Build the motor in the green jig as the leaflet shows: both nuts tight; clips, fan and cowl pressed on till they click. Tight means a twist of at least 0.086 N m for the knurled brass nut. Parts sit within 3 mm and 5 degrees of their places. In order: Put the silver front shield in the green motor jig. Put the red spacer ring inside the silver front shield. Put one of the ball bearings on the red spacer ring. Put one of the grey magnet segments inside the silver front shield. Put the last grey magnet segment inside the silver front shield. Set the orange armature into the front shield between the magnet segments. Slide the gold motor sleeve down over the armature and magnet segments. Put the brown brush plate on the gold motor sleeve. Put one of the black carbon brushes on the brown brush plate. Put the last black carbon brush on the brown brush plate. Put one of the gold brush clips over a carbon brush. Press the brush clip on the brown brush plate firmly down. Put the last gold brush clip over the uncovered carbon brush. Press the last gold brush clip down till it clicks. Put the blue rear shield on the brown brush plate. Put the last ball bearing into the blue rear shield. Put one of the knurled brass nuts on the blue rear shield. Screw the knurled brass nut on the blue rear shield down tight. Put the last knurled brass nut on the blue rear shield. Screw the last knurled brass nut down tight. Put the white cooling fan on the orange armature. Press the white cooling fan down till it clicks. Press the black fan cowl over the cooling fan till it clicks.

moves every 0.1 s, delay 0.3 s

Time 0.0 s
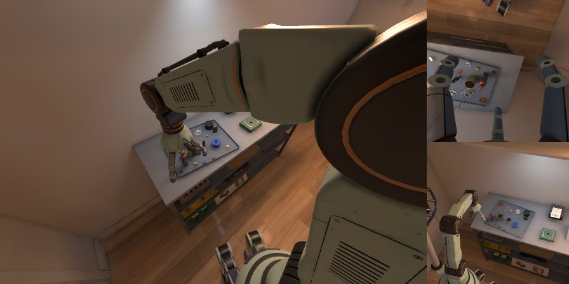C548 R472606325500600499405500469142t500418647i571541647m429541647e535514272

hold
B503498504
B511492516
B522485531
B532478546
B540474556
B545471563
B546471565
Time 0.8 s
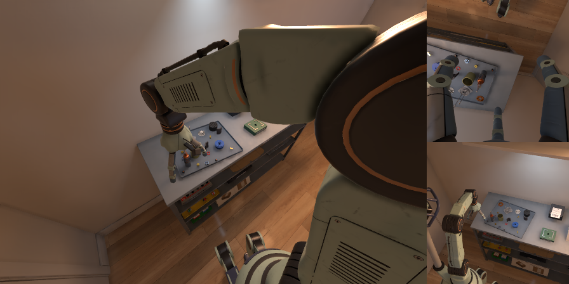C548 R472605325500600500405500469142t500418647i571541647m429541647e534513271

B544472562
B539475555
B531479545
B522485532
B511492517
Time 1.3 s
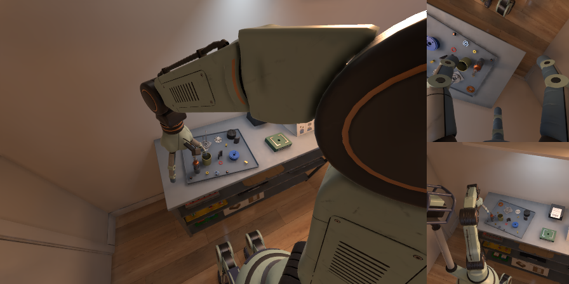C548 R472606325500600499405500469142t500418647i571541647m429541647e534514269

hold
hold
hold
hold
hold
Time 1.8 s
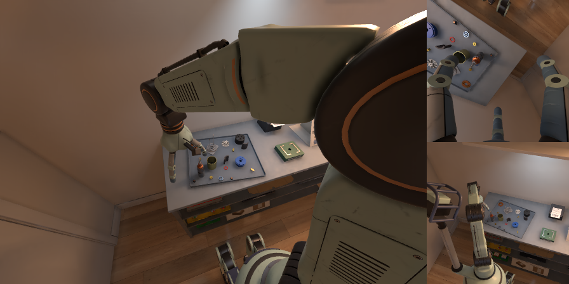C548 R472606325500600499405500469142t500418647i571541647m429541647e535514272

hold
hold
R500497500
R500490501e500491500
R500481500e500482500
R499476501e500477499
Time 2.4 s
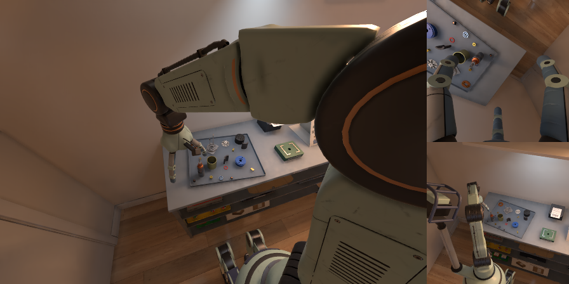C548 R472606325500600499405500469142t500418647i571541647m429541647e535514272

R500474501e500477499
R500476500e500477499
R500481500e499477500
R500489500e497479502
R500497500
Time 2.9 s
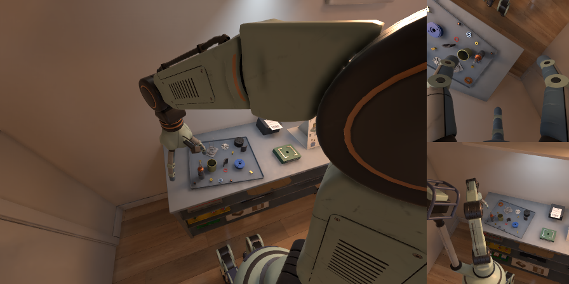C548 R472603325500600500405500469142t500418647i571541647m429541647e535513272

R500501499
hold
hold
R500499501
R503501504500501500500
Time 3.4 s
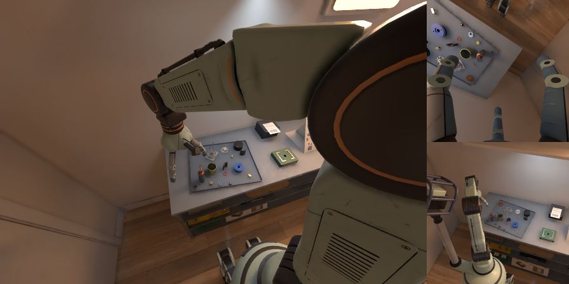C548 R472607325500600499405500469142t500418647i571541647m429541647e534513272

R510504508500504500500
R519508514500509500500
R530514522500513500500
R537517529500516500500
R540518531501518500500
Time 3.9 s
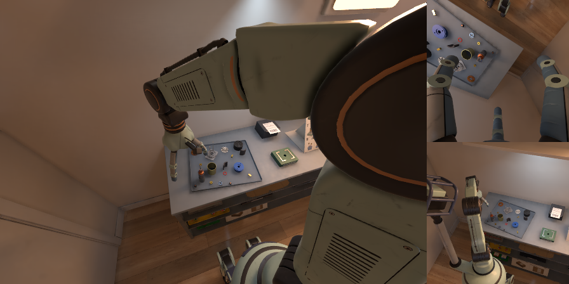C548 R474607327500600499404500472142t500418647i571541647m429541647e534513273

R540519531501518499500
R541519532501518499500
R541519532501518499500
R540518531501518500500
R536517528501517500500
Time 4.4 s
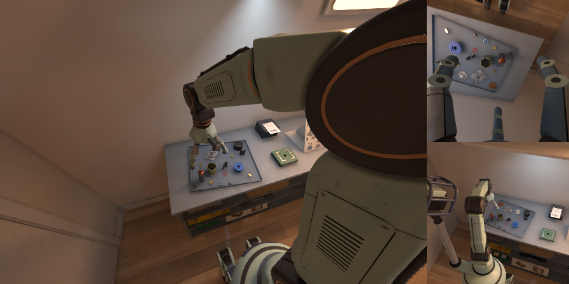C548 R492616342500600499400500501142t500418647i571541647m429541647e536514278

R528513521501512499500
R518508514500508499500
hold
hold
R500500500
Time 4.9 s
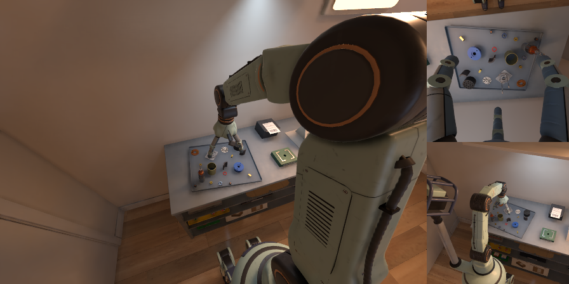C548 R512625357499600500405500531142t500418647i571541647m429541647e538517287

hold
R498500503
R492500509501501500500
R485500517501502500500
R476500527500502500500
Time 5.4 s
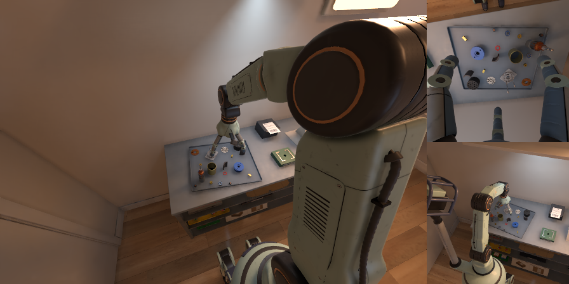C548 R514626359500600500406500534142t500418647i571541647m429541647e538518289

R470500535500503500500
R467502539500503500500
R469508537500503500500
R472518534501503500500
R476529529501503501500
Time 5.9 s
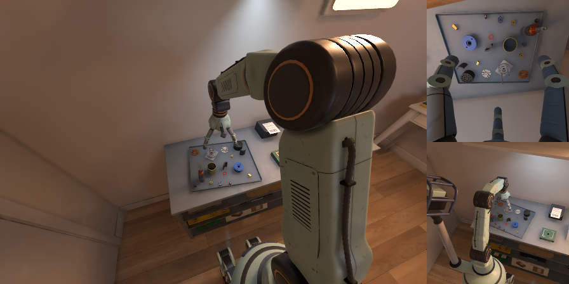C548 R504626371500600500407500538142t500418647i571541647m429541647e533524298

R482539520501503501500
R490541511501503501500
R497532505
R500521501
R500510500
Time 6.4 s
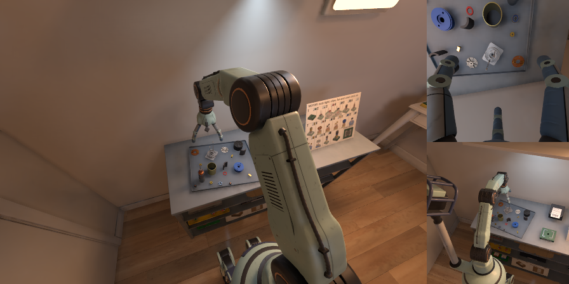C548 R490638387501600500410501543142t500418647i571541647m429541647e523541314

hold
hold
hold
Rt500500498i499499499m501499499
Ri487492504m513492504
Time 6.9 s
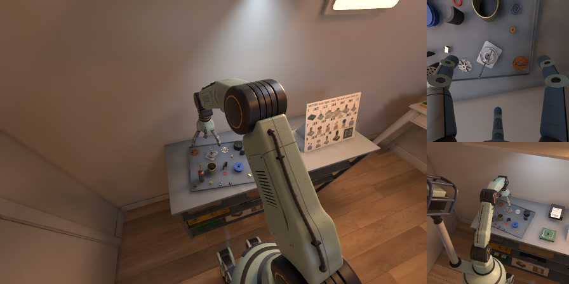C548 R489648388500600500410500544142t500418647i571541647m429541647e521545317

Rt500501499i484491505m516491505
Rt500505501i484491504m516491504
Rt500506502i484491503m516491503
Rt500506501i484491502m516491502
Rt500506501i484491501m516491501
Rt500505500i484491500m516491500
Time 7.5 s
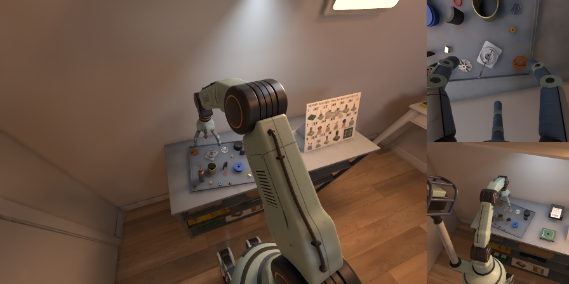C548 R489647388500600501410500544120t500421646i554531651m446531651e521545317

Ri484491499m516491499
Ri484491497m516491497
Rt500499500i485492497m515492497
Rt500498500i487493497m513493497
R500501500t500496500i493496499m507496499
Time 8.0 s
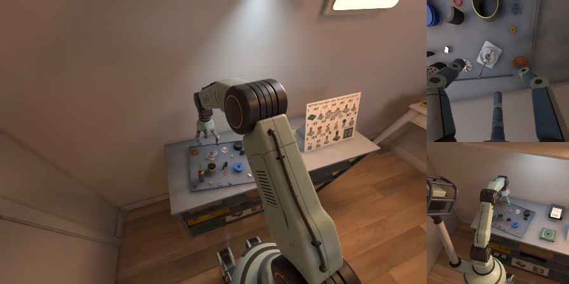C548 R489647388500600501410500544078t500429647i531518652m469518652e521545317

R500508500i493496499m507496499
R500516499i493496498m507496498
R500526499i493495498m507495498
R500533499i495497498m505497498
R500538500i497498499m503498499
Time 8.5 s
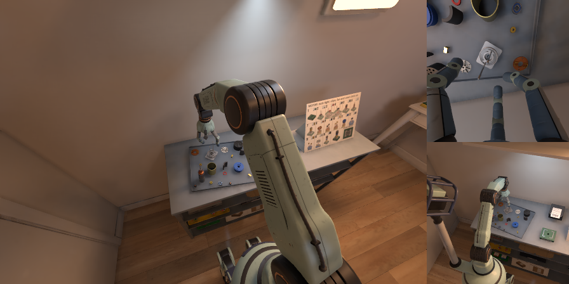C548 R489650388500600500410500544057t500425647i515509649m485509649e521546318

R500537500
R500534500500500500500
R500529500
R501522500
R500513500
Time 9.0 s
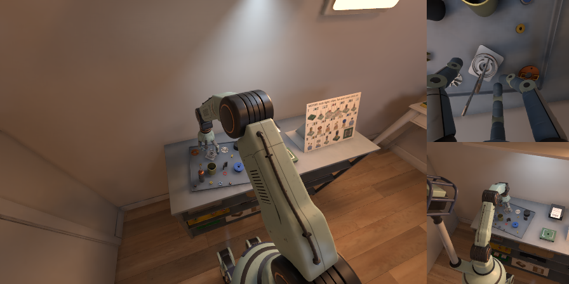C548 R489668387500600500410500544048t500425647i509505647m491505647e519554322

R500505500
hold
Ri500501500
Ri500502500m500501500
Rm500502500
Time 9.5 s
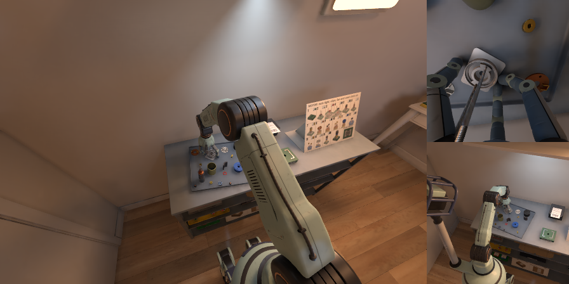C548 R489676388500600500410500544047t500425647i508504646m491504646e518560325

R500500500i501502501
R500498500i501502502m500503501
hold
Ri500499500m500499500
Ri499498499
hold
Rt500509501i500499499
Rt500510502
Rt500509501
Rt500508500
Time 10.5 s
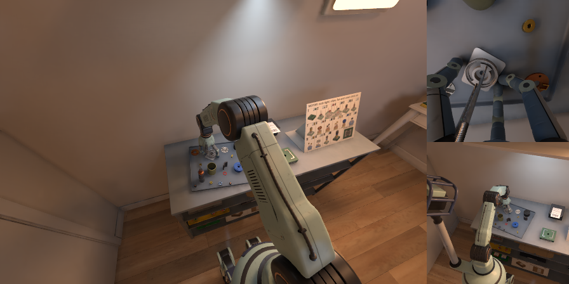C548 R489675388500600500410500544047t500425647i508505647m491506647e518559325

Rt500507500
Rt500508500i500500501
Rt500509500m500499500
Rt500510500i499498501m500497500
Rt500511499i499496499m500496499
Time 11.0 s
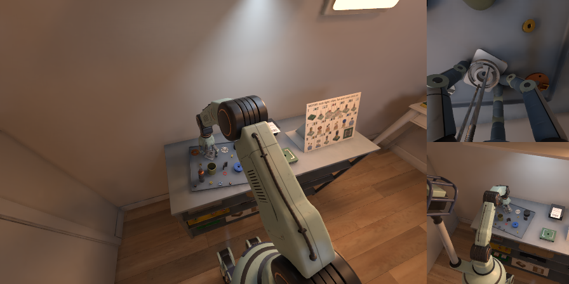C548 R489675388500600500410500544040t500437648i509506646m492506647e518559325

R500500500t500511499i499493498m500494499
Rt500513499i499492497m500492498
hold
hold
hold
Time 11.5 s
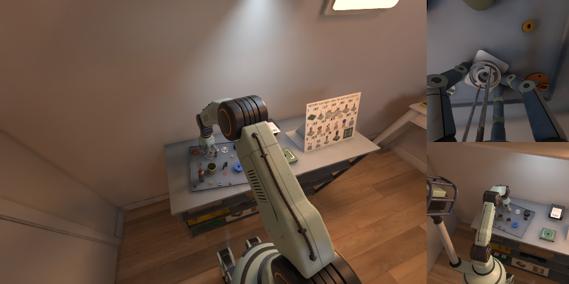C548 R489675388500600500410500544038t500440646i509507647m491506647e518559325

hold
Rt500510500i500497499m501497499
R500499500t500515499i500495498m501496498
R500495500t500517499i499493497m501495498
R500490500i498490497m501492498
R500487500t500517499i496489496m502490497
R500487499m503490497
R500492499
hold
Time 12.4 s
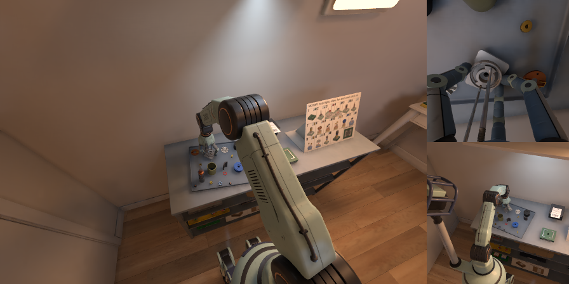C548 R489672388500600500410500544039t500442646i509508647m492508647e518558324

hold
R503491500500502500500
R508481500500504500500
R523477499500507500500
R538479499500509500500
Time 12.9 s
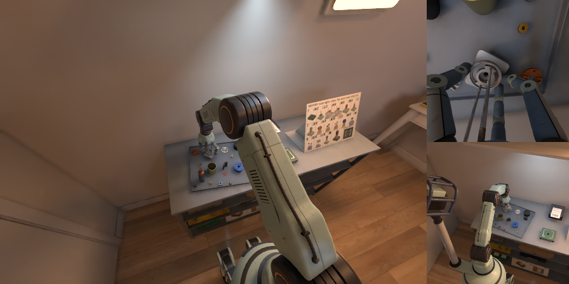C548 R489669387500600500410500544038t500442646i509508647m492507647e519556323

R548486498500509500500
R552493498500509500500
R553498498500510500500
R554499498500510500500
R553499499500510500500
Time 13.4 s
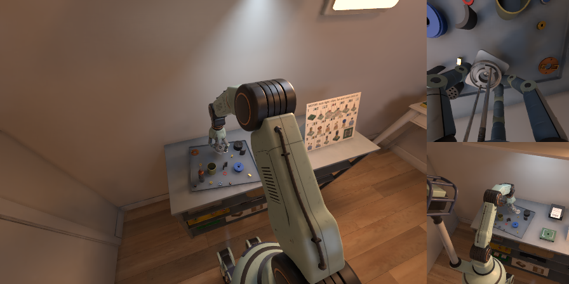C548 R506660387499600501417499556038t500442646i509508647m492507647e527546320

R553500498500510500500
R553500498501510499500
R554499498501510499500
R553499498500510500500
R553500498500510500500
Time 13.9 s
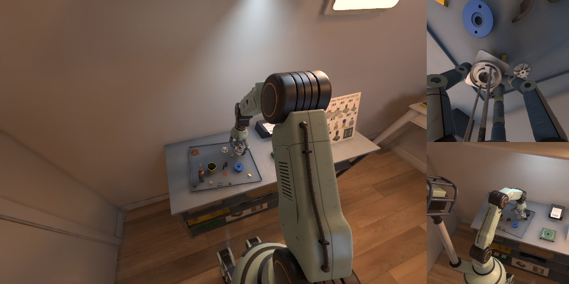C548 R536660387499600502430498571038t500442646i509508647m492507647e541541319

R554500498500510499500
R553500498500510499500
R554500498501510500500
R554499498501510500500
R552499499500510499500
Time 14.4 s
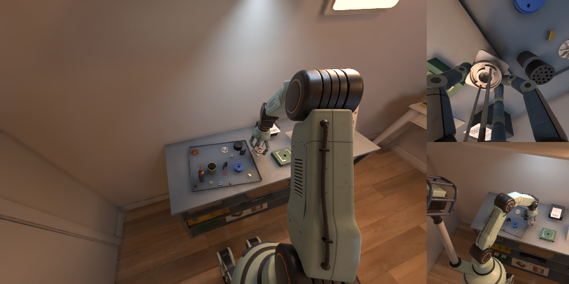C548 R565659386499600503444497583038t500442646i509508647m492507647e554540319

R553500499500510499500
R551504498501509499500
R547509498501509499500
R531515499500507500500
R513518500500504500500
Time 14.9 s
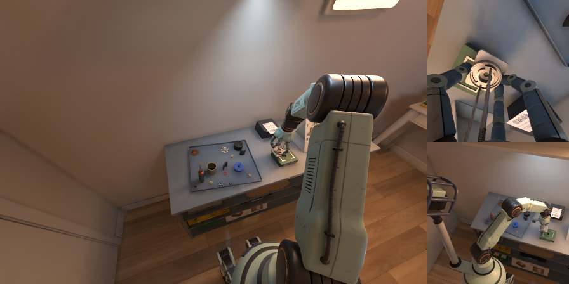C548 R594660386499600504461496592038t500442646i509508647m492507647e568543319

R502512500
hold
hold
hold
R499500502
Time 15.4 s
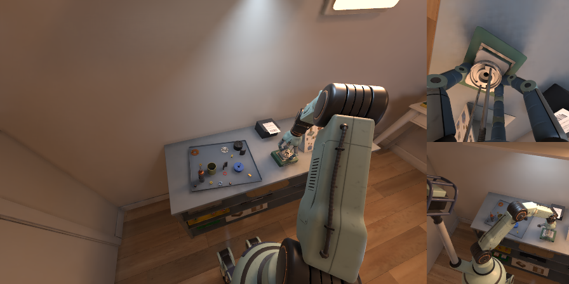C548 R605667386500600504469496595038t500442646i509508647m492507647e575549322

R498501503500500501500
R498502502
R499503500
R500504499
R500504499
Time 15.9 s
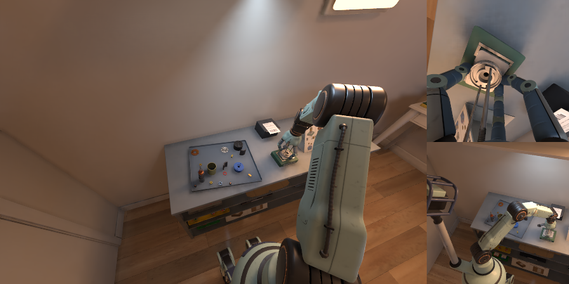C548 R604667386499600505469495595038t500442646i509508647m492507647e575549322

R500503500
hold
hold
Rt500515500i498495498m497499501
Rt500505502i514504504m482508505
Rt500492503i539518506m459521506
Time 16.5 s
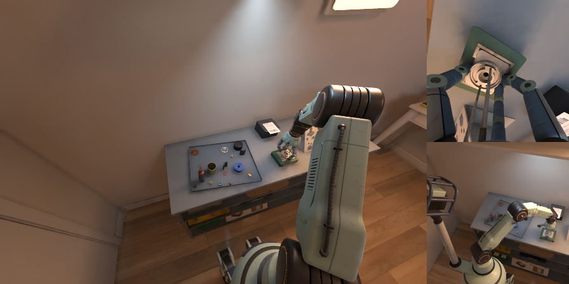C548 R604669386499600504469496595038t500441646i509507647m492507647e576550323

Rt500482501i552527501m451526502
Rt500479499i550527500m444529498
Ri540522494m464519493
Rt500495499i521512494
Rt500496499i509505496
hold
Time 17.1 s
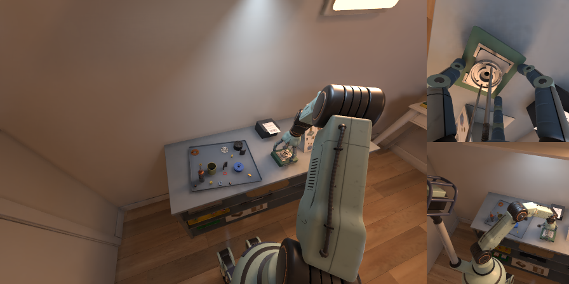C548 R604668386499600505469495595114t500426648i551530652m447531652e576550323

Rt500498500
hold
R500500500t500501500
R500499500
R500494500
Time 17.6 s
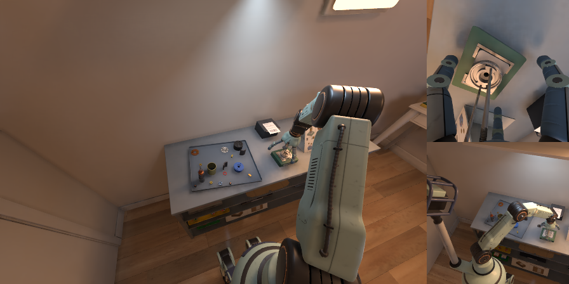C548 R604669386499600504469496595142t500417647i571541646m429541647e576550323

R500485500
R500475500
R500465500
R500459500
R500458500
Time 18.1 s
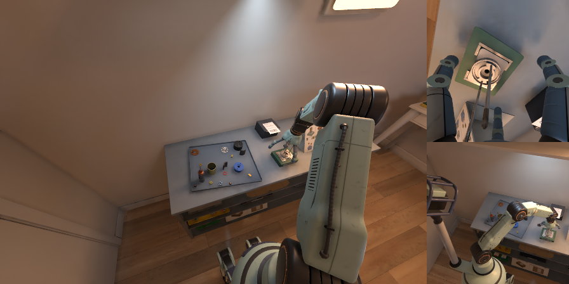C548 R604664386499600505469495595142t500418647i571541646m429541647e575549322

R500464500
R500472500
R500482500
R500492500
hold
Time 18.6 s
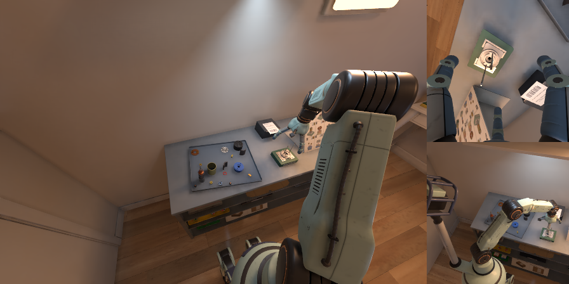C548 R604644386499600505469495595142t500418647i571541646m429541647e572539315

hold
hold
R492500495500500499500
R481500489499501498500
R468500482499502497500
R458500476499502497500
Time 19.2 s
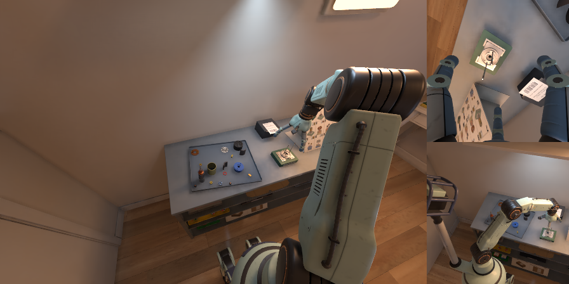C548 R604640386499600505469495595142t500418647i571541646m429541647e572537313

R454500473498502497500
R452500472498502497500
R452500473498502497500
R453500473498502497500
R453501473497502497500
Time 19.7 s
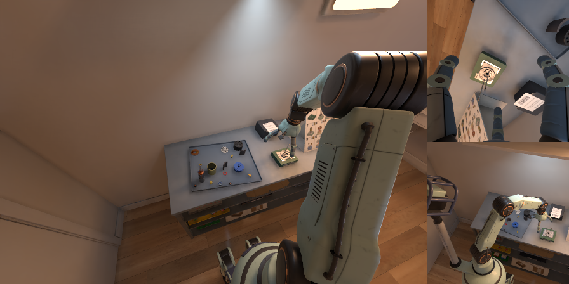C548 R586641376504600503471498596142t500418647i571541646m429541647e561528306

R453502473497502497500
R453506473498502497500
R454511473498502497500
R456518475497502498500
R460526477497502498500
